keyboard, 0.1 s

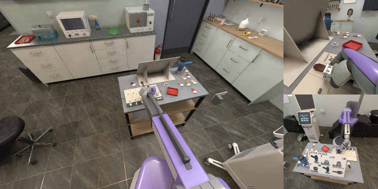R 85 796 736, -17 79 59, 95 -1 30, 8, tips 19 27 121, 16 67 123, 7 33 70, -8 29 64, -17 31 57. Base. Head 20 50. Camera 818, 0 77 64, 100 0 0

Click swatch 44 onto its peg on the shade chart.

> r3 x8
